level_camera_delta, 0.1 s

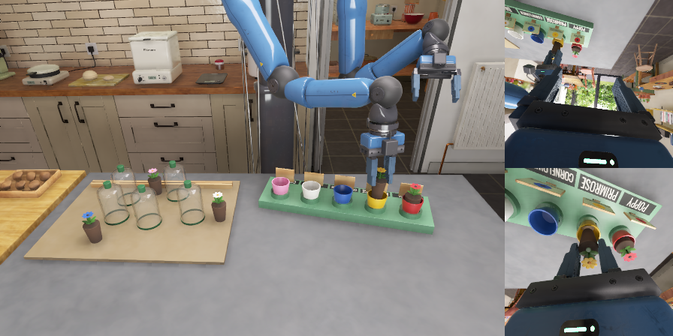R 313 478 753, 3 98 -17, 98 0 18, 35. L 513 326 947, -18 67 -72, 97 0 -24, 94. Base. Camera 1487, -2 50 87, 100 4 0

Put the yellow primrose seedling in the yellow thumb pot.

R500518500500500500499 L500500500 B500500500
